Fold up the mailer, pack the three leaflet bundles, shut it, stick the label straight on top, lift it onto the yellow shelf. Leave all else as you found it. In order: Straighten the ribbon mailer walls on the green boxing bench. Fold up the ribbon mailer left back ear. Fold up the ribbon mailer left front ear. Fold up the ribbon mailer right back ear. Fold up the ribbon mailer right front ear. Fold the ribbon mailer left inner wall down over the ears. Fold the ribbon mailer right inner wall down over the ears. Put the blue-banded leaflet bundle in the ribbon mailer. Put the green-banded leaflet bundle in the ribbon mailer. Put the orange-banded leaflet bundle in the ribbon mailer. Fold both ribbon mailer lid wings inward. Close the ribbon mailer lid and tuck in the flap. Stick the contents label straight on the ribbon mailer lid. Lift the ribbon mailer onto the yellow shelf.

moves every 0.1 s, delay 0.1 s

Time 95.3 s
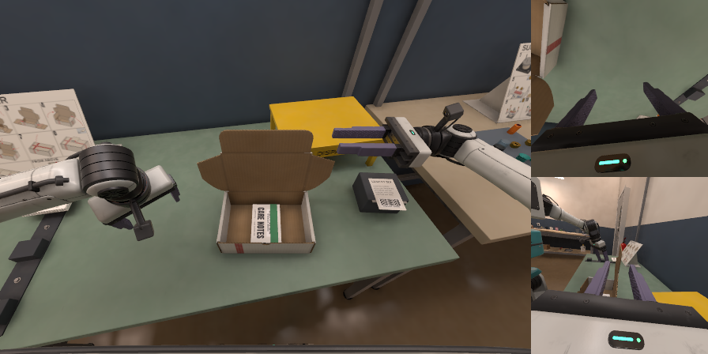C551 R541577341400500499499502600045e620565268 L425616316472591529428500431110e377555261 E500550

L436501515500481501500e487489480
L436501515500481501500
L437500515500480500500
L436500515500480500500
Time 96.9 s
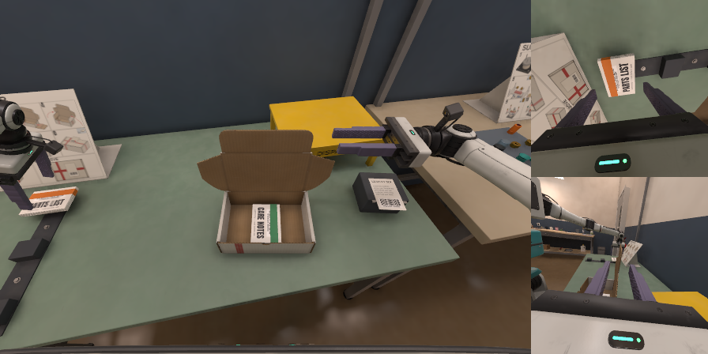C551 R541577341400500499499502600045e620565268 L331625335461592491519499402110e384552272 E500550

hold
L500500501
hold
hold
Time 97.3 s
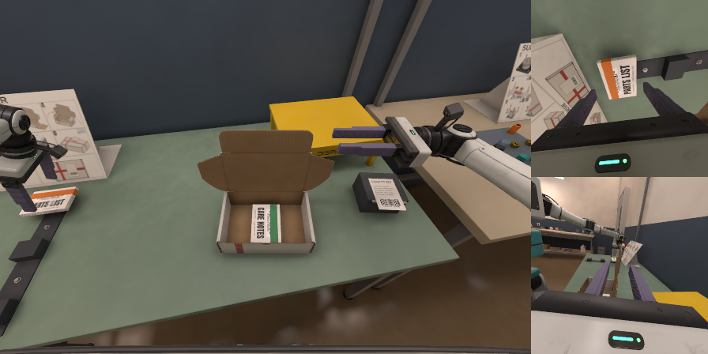C551 R541577341400500499499502600045e620565268 L331627336460591492519499402110e384553272 E500550

L500508500500500500496
L500517499
L499521498
L499518499501500500460
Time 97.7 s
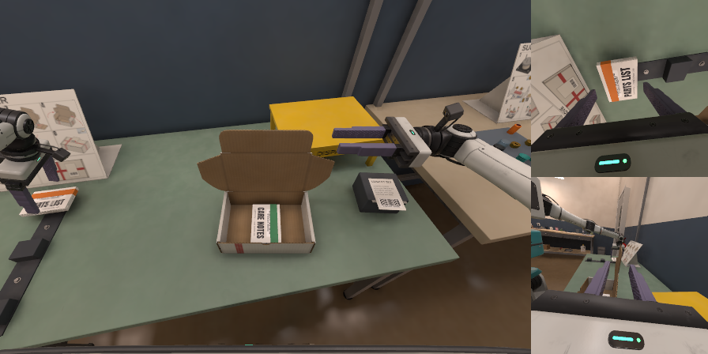C551 R541577341400500499499502600045e620565268 L331630336460591492519499402108e385555273 E500550

L500511499501500500460
L500504500500500500460
L500504500499500500490
L500501500500500500490
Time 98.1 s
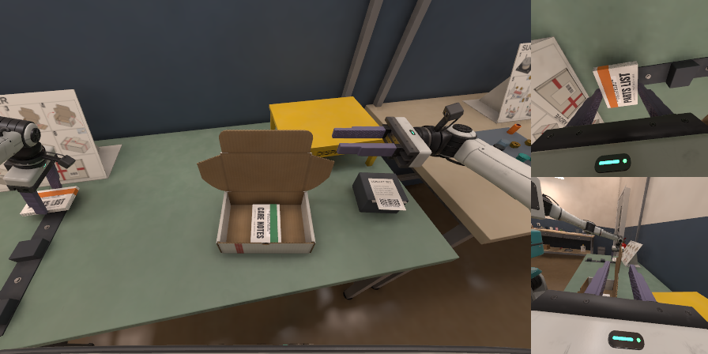C551 R541577341400500499499501600045e620565268 L331635336460591492519500402084e386557273 E500550

L500486500500500500490
L501469499500501500500
L511459497500503499500
L523461494500507499500
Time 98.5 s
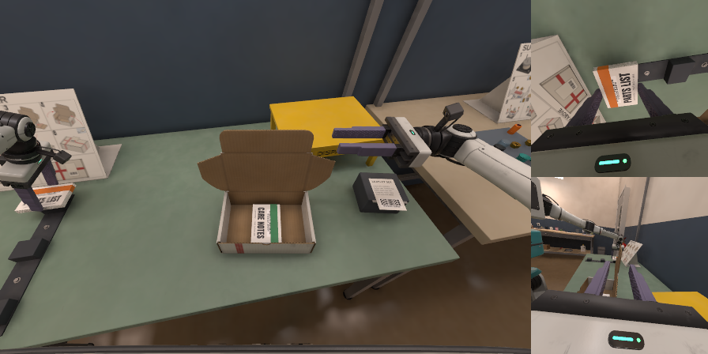C551 R541577341400500499499502600045e620565268 L331629335460591493518500402084e383554270 E500550

L536476492499511500500
L547491489499514500500e482493473
L556498487499516500500e485493474
L561499485499518499500
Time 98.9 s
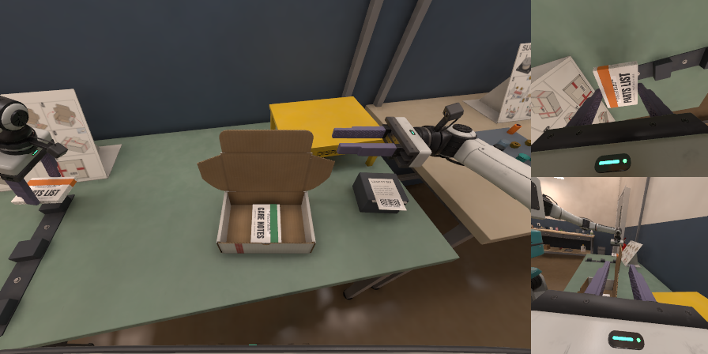C551 R541577341400500499499502600045e620565268 L346617333459591499503501400084e374550258 E500550

L564499485499519499500
L564499486499519499500
L565500486499519499500
L565499486499519499500
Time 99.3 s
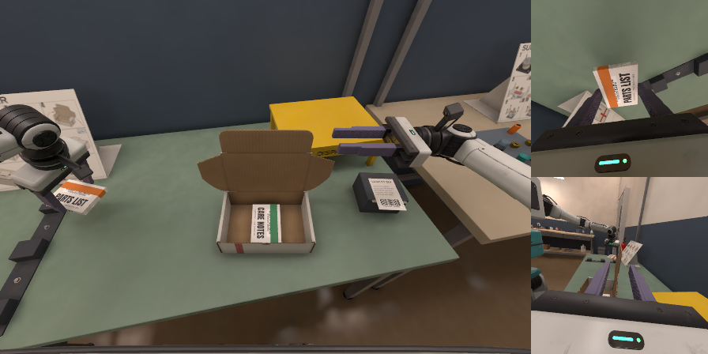C551 R541577341400500499499502600045e620565268 L373617327460591511475500403084e370549251 E500550

L564499486499520499500
L564499486499520499500e506505511
L565499486499519499500e509506517
L565499486500519500500e512509521
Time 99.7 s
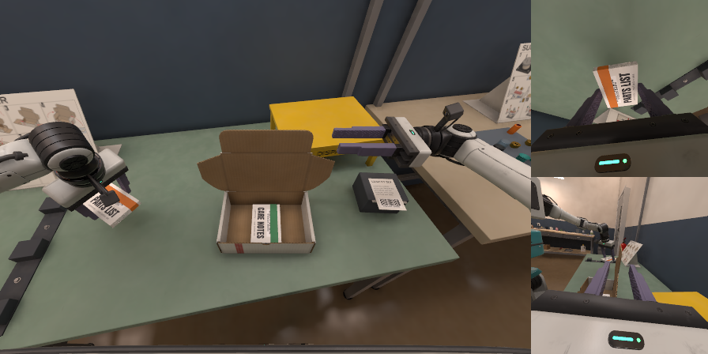C551 R541577341400500499499502600045e620565268 L400616321465591521448500415084e372551253 E500550

L565499487500520500500
L564499488499520499500
L564500491499519499500
L564500495500519500500e533514535
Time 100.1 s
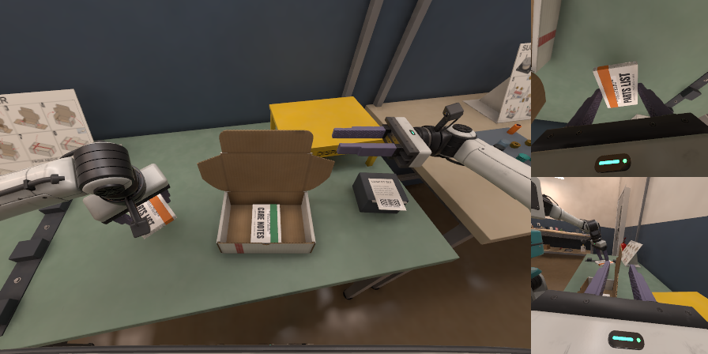C551 R541577341400500499499502600045e620565268 L429616316473591531425500434084e379556263 E500550

L565500500500519500500e538512536
L565500503500518499500e541509534
L565501505500518499500e543508531
L564501507500518499500e545506527
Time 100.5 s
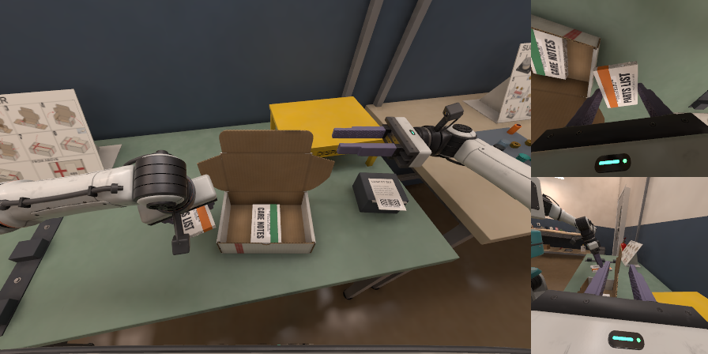C551 R541577341400500499499502600045e620565268 L457616315482591537410500457084e395562279 E500550

L564501507500518499500e545504523
L565501506500519499500e545501520
L560505506500517499500e542501515
L553512505500515499500e536504509
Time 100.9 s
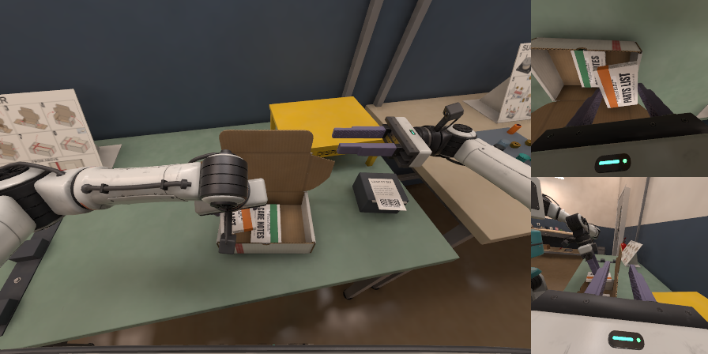C551 R541577341400500499499502600045e620565268 L485616319493592540401500483084e415564290 E500550

L536512504501511499500e524504504
L515506501
L502501500
hold
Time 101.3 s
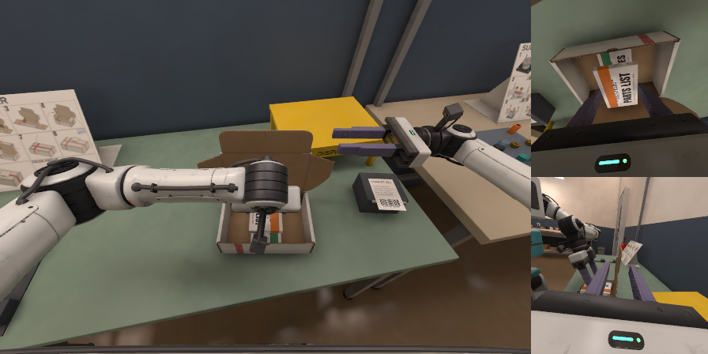C551 R541577341400500499499502600045e620565268 L501621321499591541400500499084e426565293 E500550

hold
L500512500
L500531500
L500537500
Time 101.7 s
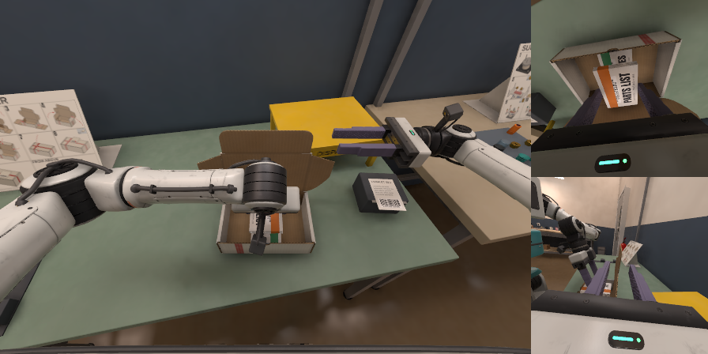C551 R541577341400500499499502600045e620565268 L501623321500591541400500499084e426566293 E500550

L500529500500500500522
L500517499
hold
hold
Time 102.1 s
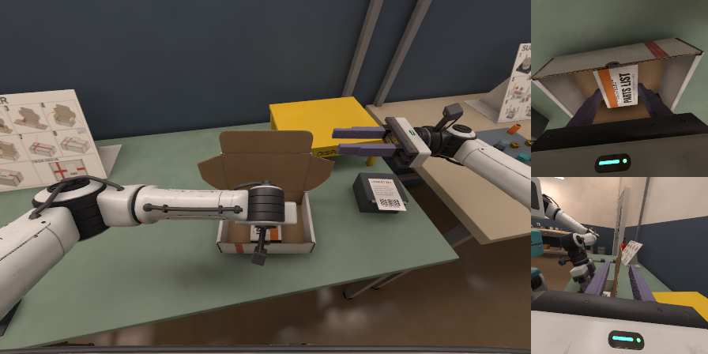C551 R541577341400500499499502600045e620565268 L501635321500591541400500499084e426572290 E500550

L500501500
hold
hold
L500489500
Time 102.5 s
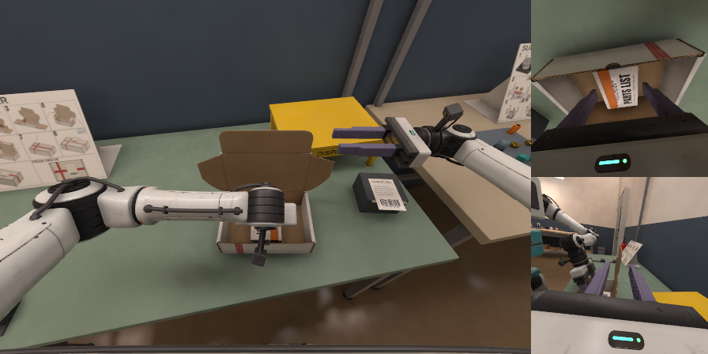C551 R541577341400500499499502600045e620565268 L501636321500591541400500499106e426572290 E500550

L500473500e500487507
L500463500e500481510
L499460501500499500460
L489468500495495494460
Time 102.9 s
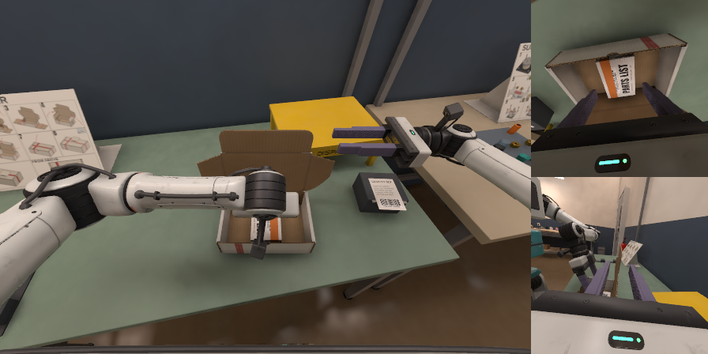C551 R541577341400500499499502600045e620565268 L501623321500591541400500499106e426567292 E500550

L474480498487489485460
L462488497482485478460
L459489496481484476460
L461489497481484477460
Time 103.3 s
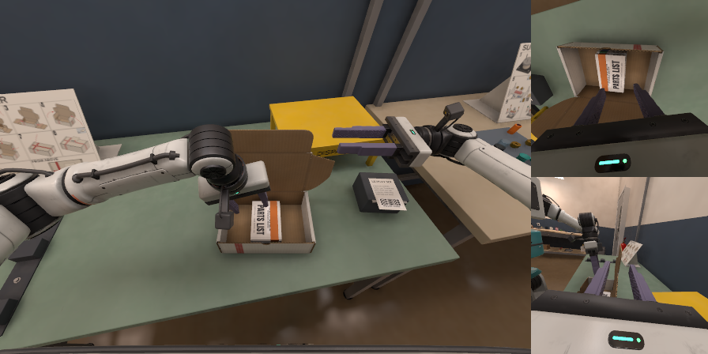C551 R541577341400500499499502600045e620565268 L489614319518595524405523480066e410565287 E500550

L462489498481484477460
L464489500482484477460e455495458
L467490502482484477466
L471491506480484477500
